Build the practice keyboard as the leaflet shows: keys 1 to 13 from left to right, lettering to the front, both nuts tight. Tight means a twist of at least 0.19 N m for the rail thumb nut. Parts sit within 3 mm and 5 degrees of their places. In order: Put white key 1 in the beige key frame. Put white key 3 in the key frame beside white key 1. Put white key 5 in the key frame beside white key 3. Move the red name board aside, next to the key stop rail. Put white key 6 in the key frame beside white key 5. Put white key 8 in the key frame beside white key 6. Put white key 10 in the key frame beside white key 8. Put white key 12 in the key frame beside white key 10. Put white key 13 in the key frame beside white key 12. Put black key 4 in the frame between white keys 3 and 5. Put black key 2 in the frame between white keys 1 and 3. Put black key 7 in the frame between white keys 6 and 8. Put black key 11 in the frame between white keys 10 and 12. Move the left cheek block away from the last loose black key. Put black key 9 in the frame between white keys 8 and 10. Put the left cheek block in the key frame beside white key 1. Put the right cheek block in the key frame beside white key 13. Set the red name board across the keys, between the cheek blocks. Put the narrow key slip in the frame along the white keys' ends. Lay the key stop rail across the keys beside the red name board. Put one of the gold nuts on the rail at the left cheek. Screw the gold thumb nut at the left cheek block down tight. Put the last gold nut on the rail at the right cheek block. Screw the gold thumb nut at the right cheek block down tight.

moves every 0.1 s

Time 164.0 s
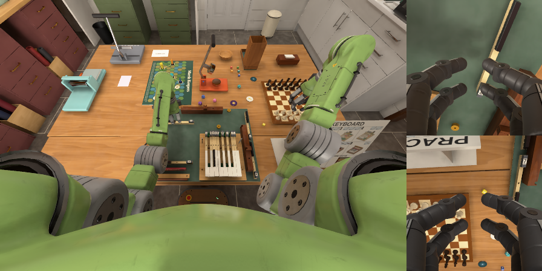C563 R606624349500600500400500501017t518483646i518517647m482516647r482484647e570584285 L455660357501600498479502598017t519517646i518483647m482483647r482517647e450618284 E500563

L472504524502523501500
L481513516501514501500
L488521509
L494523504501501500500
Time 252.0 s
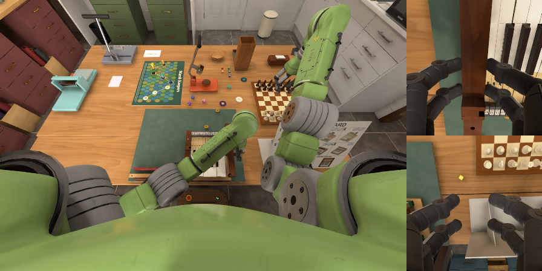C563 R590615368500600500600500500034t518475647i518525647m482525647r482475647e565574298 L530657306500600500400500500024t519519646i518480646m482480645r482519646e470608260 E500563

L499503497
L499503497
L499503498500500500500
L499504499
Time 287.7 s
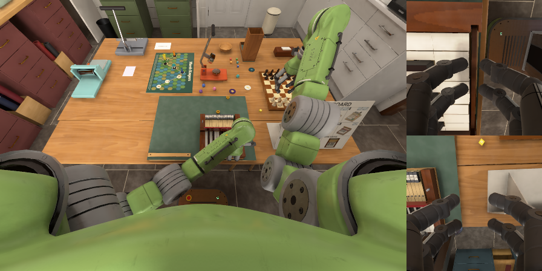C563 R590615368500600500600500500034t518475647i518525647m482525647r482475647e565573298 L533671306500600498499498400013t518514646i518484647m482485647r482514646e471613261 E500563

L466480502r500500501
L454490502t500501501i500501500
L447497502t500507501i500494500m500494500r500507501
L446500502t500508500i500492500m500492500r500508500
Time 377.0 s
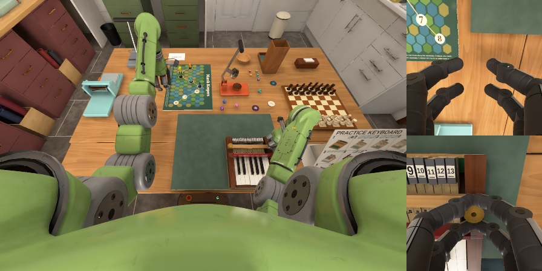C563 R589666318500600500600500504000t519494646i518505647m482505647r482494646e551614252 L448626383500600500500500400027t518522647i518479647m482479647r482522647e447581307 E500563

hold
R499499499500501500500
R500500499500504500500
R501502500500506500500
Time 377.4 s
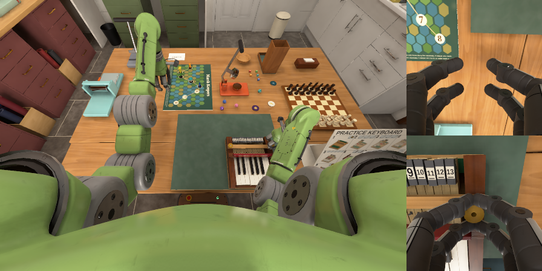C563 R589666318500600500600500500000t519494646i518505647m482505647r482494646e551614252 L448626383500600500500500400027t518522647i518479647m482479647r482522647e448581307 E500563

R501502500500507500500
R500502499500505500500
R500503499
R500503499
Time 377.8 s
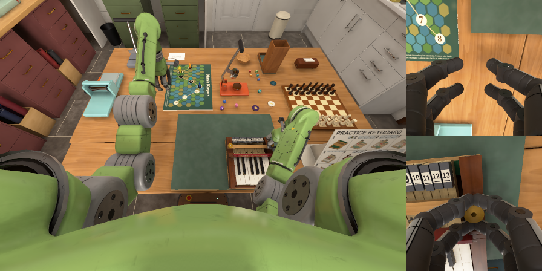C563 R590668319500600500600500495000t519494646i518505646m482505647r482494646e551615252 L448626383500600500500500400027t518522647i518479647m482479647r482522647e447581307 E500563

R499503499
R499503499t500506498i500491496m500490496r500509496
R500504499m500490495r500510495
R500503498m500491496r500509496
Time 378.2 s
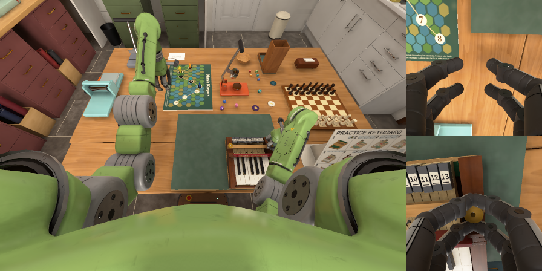C563 R590669319500600500600500495000t519496646i518503646m482502646r482496646e551616252 L448626383500600500500500400027t518522647i518479647m482479647r482522647e447581307 E500563

R499503498t499505498i500492496m500492496r500508496
R499502498t499506497i500491496r500509496
Ri500490495m500490495r500511495
R499498498t500507497i500488495m500487494r500513494
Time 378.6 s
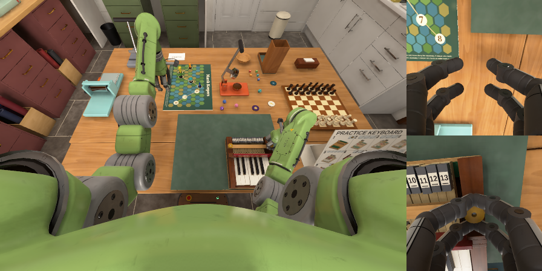C563 R589670319500600500600500495000t519497646i518503646m482504647r482494647e551616252 L448626383500600500500500400027t518522647i518479647m482479647r482522647e447581307 E500563

Ri500488494
Rm500487494
Rt499505497i500491495m500490495r500511495
hold
Rt499506497i500490495m500489494
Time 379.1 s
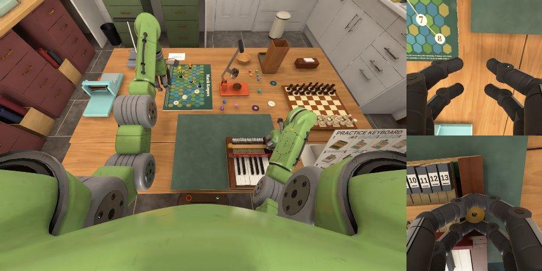C563 R589670319500600500600500495000t519497645i518503646m482505647r482494647e551616252 L448626383500600500500500400027t518522647i518479647m482479647r482522647e447581307 E500563

R500499498500513500500t500508497i500487494m500485493r500515493
R500499498500534500500
R499499498500550500500i500488494m500486493r500514493
R499499498500556500500i500488494m500484493r500515493
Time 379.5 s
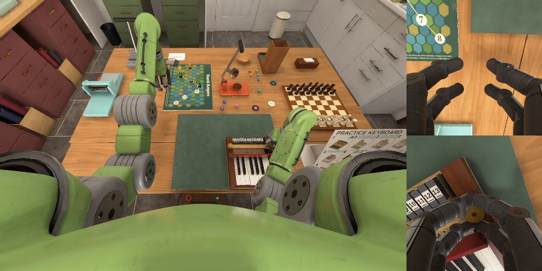C563 R589670319500600500585500447000t519495647i518502646m482505647r482494647e552618252 L448626383500600500500500400027t518522647i518479647m482479647r482522647e447581307 E500563

R499499498500558500500t499510495
R499499498500558499500t499506497i500493497m500490496r500509496
R499499498500557499500i500494497m500491496
R499499498500556500500i500493497
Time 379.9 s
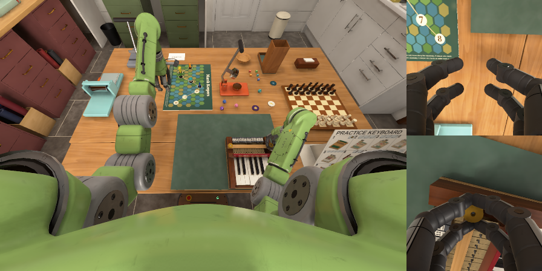C563 R589670319501600500528500404000t519493648i518503646m482505647r482494647e552622252 L448626383500600500500500400027t518522647i518479647m482479647r482522647e447581307 E500563

R499500499500556500500t499509496i500491496m500489495r500511495
R499500499500556500500t499512494i500486493m500484492r500515492
R500499499500557500500t499510495i500490495m500488494r500512494
R500499499500557500500
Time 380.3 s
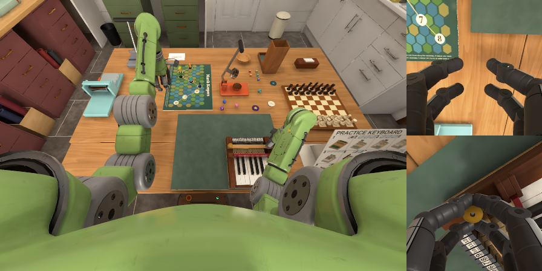C563 R589670319500600500440500420000t519493647i518504646m482505647r482494647e552626253 L448626383500600500500500400027t518522647i518479647m482479647r482522647e448581307 E500563

R500499499500556500500t500511495i500489495m500487494r500513494
R500499499500556500500i500487494m500486493r500514493
R501499499500556500500
R501499499500557500500e502504504
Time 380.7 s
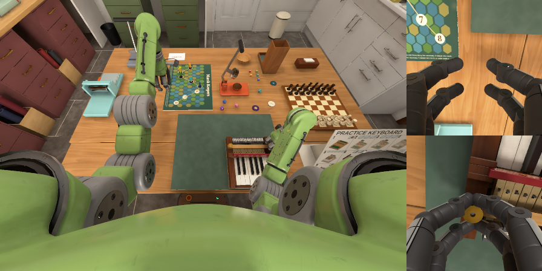C563 R589670319500600500402500478000t519493647i518504646m482505647r482494647e553629254 L448626383500600500500500400027t518522647i518479647m482479647r482522647e448581307 E500563

R501499499500557500500
R500499498500556500500e501501502
R501499498500556500500e500498501
R500500498500557500500
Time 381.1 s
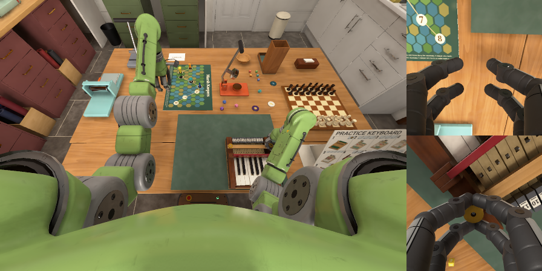C563 R589670319500600500417500556000t519493647i518504646m482506647r482494647e553631254 L448626382500600500500500400027t518522647i518479647m482479647r482522647e447581307 E500563

R500499497500557500500
R500499497500556500500r500513494
R500499498500556500500
R499499498500556500500
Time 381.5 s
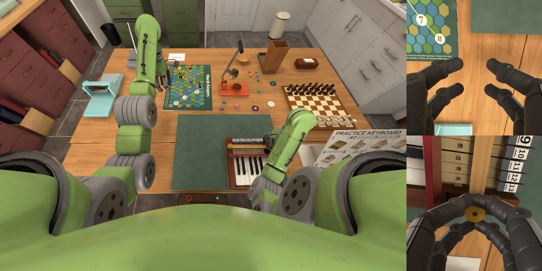C563 R589670318500600500495500600000t519493647i518504646m482506647r482495647e553634255 L448626383500600500500500400027t518522647i518479647m482479647r482522647e447581307 E500563

R499500498500556500500
R499500499500556500500
R500499500500557500500t499512494i500486493m500484492r500515493
R500499499500557500500
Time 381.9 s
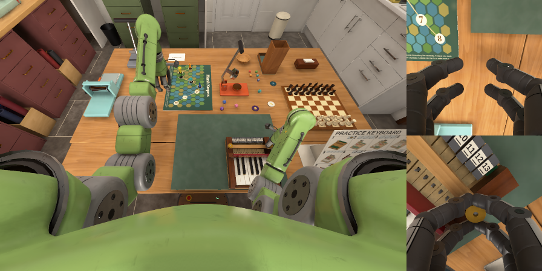C563 R589671319500600500570500572000t519493647i518504646m482505647r482494647e554636256 L448626383500600500500500400027t518522647i518479647m482479647r482522647e448581307 E500563

R501499499500556500500
R501499499500556500500
R501499498500544500500t500510495i500488494m500486493r500513493
R501499498500523500500t500503498i500497498m500495497r500504497
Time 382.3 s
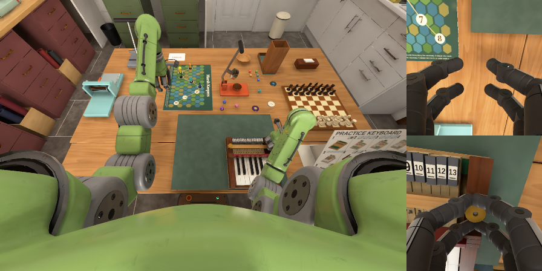C563 R589670319500600500599500511000t519493647i518504646m482505647r482494647e554636256 L448626383500600500500500400027t518522647i518479647m482479647r482522647e448581307 E500563

Rt500495499i500507500m500506499r500495499
Rt500493499i500511500m500509500r500492500
R500499498
Ri500510501m500507501
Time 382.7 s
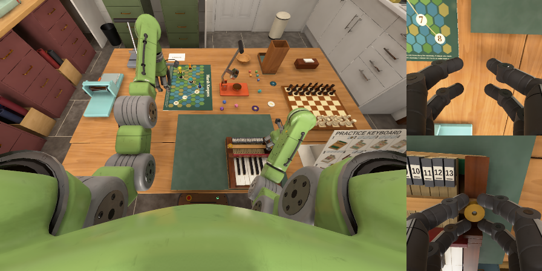C563 R589670318500600500600500509010t519486646i518513646m482513647r482487647e554636256 L448626383500600500500500400027t518522647i518479647m482479647r482522647e447581307 E500563

Ri500505501m500503500
Ri500501500
hold
Ri500499500
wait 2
R500501499
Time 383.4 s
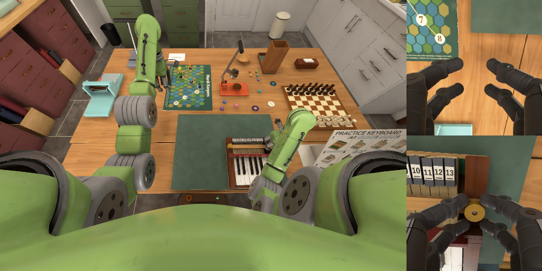C563 R589670319500600500600500509013t519486646i518515646m482515646r482486647e554636256 L448626383500600500500500400027t518522647i518479647m482479647r482522647e447581307 E500563

R500502499500496500500
R500501499500478500500
R499499499501457500500
R499499499501446500500
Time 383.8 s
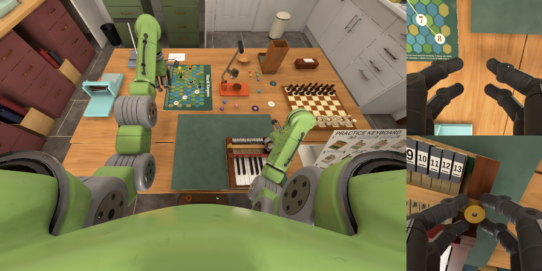C563 R589671319499600500595501530013t519486646i518515646m482515646r482486647e553635256 L448626383500600500500500400027t518522647i518479647m482479647r482522647e447581307 E500563

R499500499500445500500
R500499499500445500500
R500499499500444500500
R500499499500444500500
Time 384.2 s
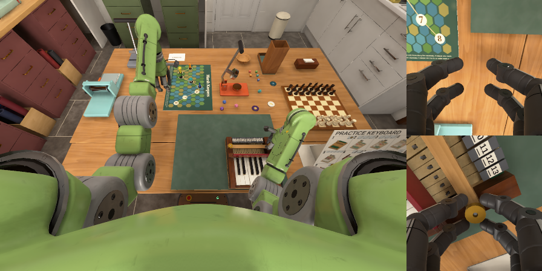C563 R589671319500600500535500594013t519486646i518515646m482515646r482486647e553632255 L448626383500600500500500400027t518522647i518479647m482479647r482522647e447581307 E500563

R499499500500444500500
R499499499501444500500
R500500499500444500500
R500500499500445500500
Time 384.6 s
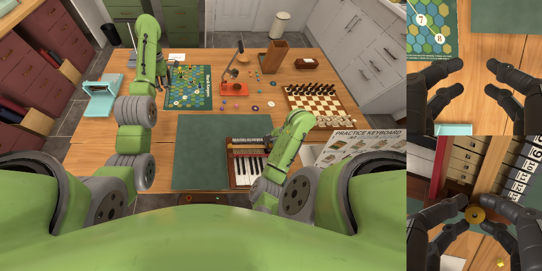C563 R589671319500600500456500590013t519486646i518515646m482515646r482486647e553629254 L448626383500600500500500400027t518522647i518479647m482479647r482522647e448581307 E500563

R500499499500445500500
R500499499500444500500
R500499499500444500500
R499499499500444500500
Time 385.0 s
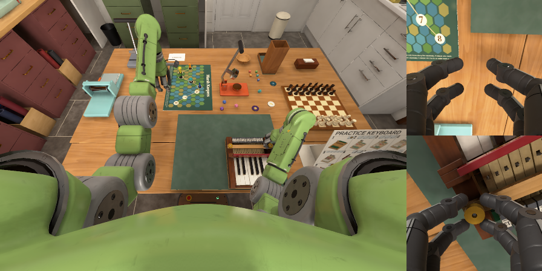C563 R589671319500600499405500530013t519486646i518515646m482515646r482486647e552626254 L448626383500600500500500400027t518522647i518479647m482479647r482522647e447581307 E500563

R499499499500445500500
R499500499500444500500
R500499499501444500500
R500499499500444501500
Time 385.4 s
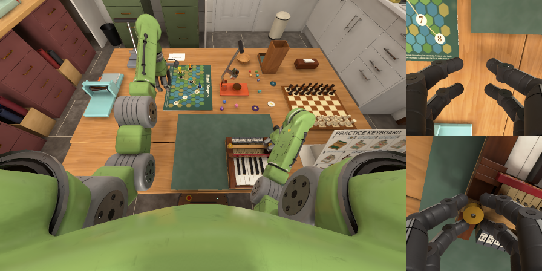C563 R589671319500600499412500452013t519486646i518515646m482515646r482486647e552623253 L448626383500600500500500400027t518522647i518479647m482479647r482522647e448581307 E500563

R500499499500444500500
R500500499500445500500
R500499499501445500500t500502500i500498500m500498500r500503500
R499499499501444500500t500504500i500495500m500495500r500506500
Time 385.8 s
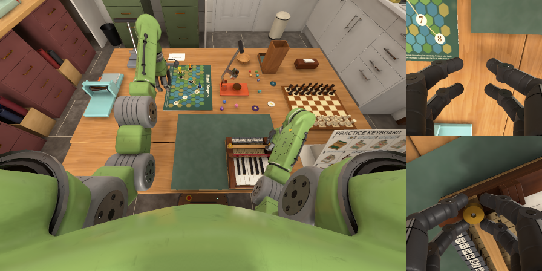C563 R589671319500600499474499403012t519486646i518514646m482515646r482486647e552619253 L448626383500600500500500400027t518522647i518479647m482479647r482522647e447581307 E500563

R500499499500448500500t500504500
R500499499500467500500t500504500i500495500m500495500r500506500
R500499499500487500500t500504500i500495500m500495500r500506500
Rt500504500i500495500m500495500
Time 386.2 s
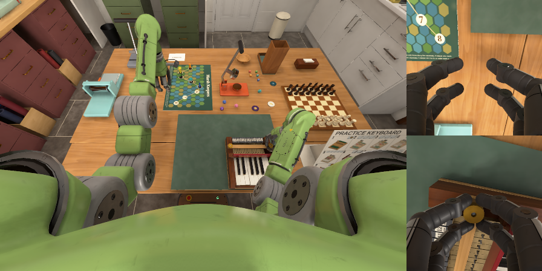C563 R589671319500600499523499403003t519490646i518510647m482510647r482492647e552617252 L448626383500600500500500400027t518522647i518479647m482479647r482522647e448581307 E500563

Rt500505500i500495500m500495500e499493499
Rt500502499i500496498m500496498r500505497
Rt500505497i500492496m500492496r500510495
R499499499501504500500t500505498i500492497r500509497
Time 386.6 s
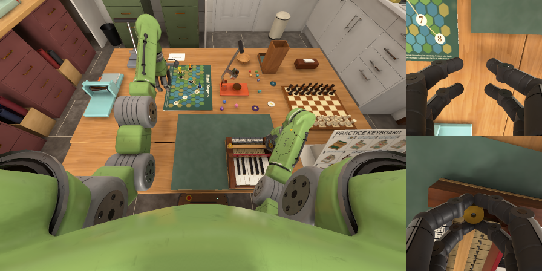C563 R590671319500600499524499403000t519493647i518507647m482507647r482494647e551616252 L448626383500600500500500400027t518522647i518479647m482479647r482522647e447581307 E500563

R499499499501523500500t500506498i500492497m500491497r500509497e500501501
R499499499500543500500t500507497i500491496m500490496r500511495
R499499499500554500500t500508496i500490495m500488495r500513494
R499499499500556500500t499509496i500489494m500487494r500514493
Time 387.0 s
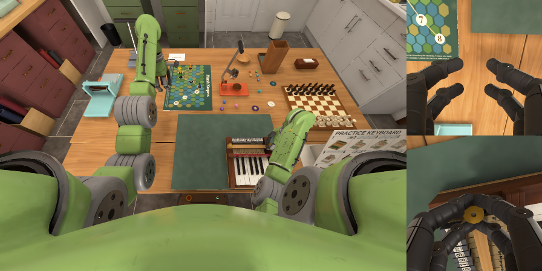C563 R589671319500600500483500401000t519493647i518505646m482507647r482495647e551618252 L448626383500600500500500400027t518522647i518479647m482479647r482522647e447581307 E500563

R500499499500556500500t499509496i500488494m500485493
R500499499500556500500t499510496i500487494r500514493
R500499499500557499500
R500499499500556500500
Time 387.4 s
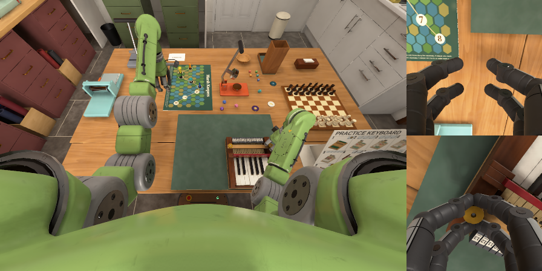C563 R589671319500600500411500454000t518494646i518505646m482507647r482496647e552622253 L448626383500600500500500400027t518522647i518479647m482479647r482522647e448581307 E500563

R500499499500556500500
R500499499500556500500
R500499499500556500500
R500499499500556500500
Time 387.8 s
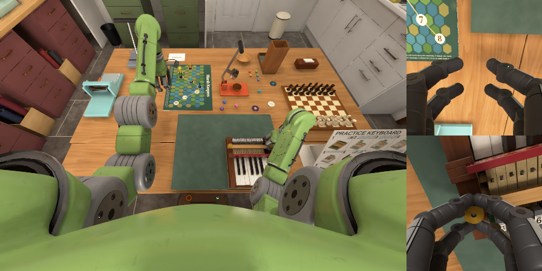C563 R589671319500600500405500532000t518494647i518505646m482507647r482496647e552626253 L448626383500600500500500400027t518522647i518479647m482479647r482522647e447581307 E500563

R500499498500557500500
R500499498500556500500e501505503
R500499498500556500500
R499499498500556500500
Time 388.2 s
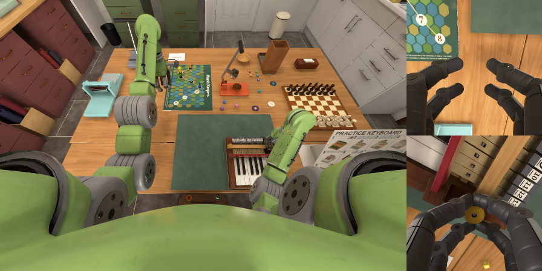C563 R590671319500600500459500591000t518494646i518505646m482507647r482496647e553629254 L448626383500600500500500400027t518522647i518479647m482479647r482522647e447581307 E500563

R499499498500556500500
R499499498500556500500
R499499499500557500500e501504503
R499499499500556500500e501500502
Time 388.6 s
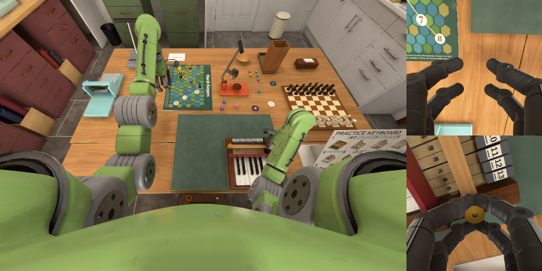C563 R589671319500600500538500592000t518494647i518505646m482507647r482496647e553632255 L448626383500600500500500400027t518522647i518479647m482479647r482522647e447581307 E500563

R499499499500556500500
R500499498500556500500
R500499498500556500500e501505502
R500499499500553500500t500509496
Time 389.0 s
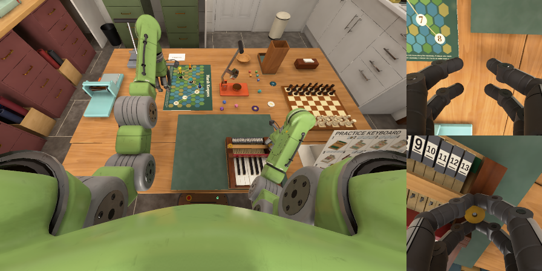C563 R589671319500600500593501536000t518494647i518505646m482507647r482496647e553634255 L448627383500600500500500400027t518522647i518479647m482479647r482522647e447582307 E500563

R500499498500534499500t500505497i500492496m500490495r500508495
R499499498500513499500t500497499i500502499m500500498r500498498
R499499498500502500500t500492500i500508500m500507500r500491500
Rt500492500i500509500r500491500
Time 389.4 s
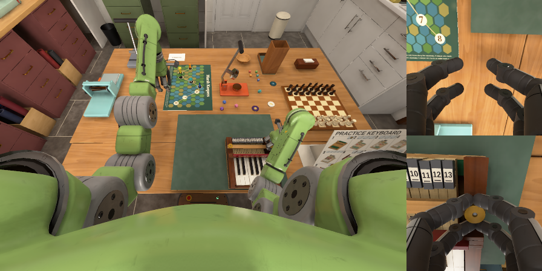C563 R589671319500600500600500506000t519491646i518507646m482508646r482493646e553635255 L448627383500600500500500400027t518522647i518479647m482479647r482522647e447581307 E500563

R500499499i500509501m500506501
Ri500506500
Ri500502500
Rr500499500
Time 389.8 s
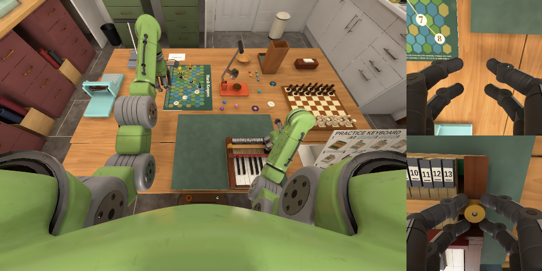C563 R589671319500600500600500506014t519485646i518515646m482514647r482486646e554634256 L448627383500600500500500400027t518522647i518479647m482479647r482522647e447582307 E500563

Ri500499500
hold
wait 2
R500499499500496500500
R500500499500478500500
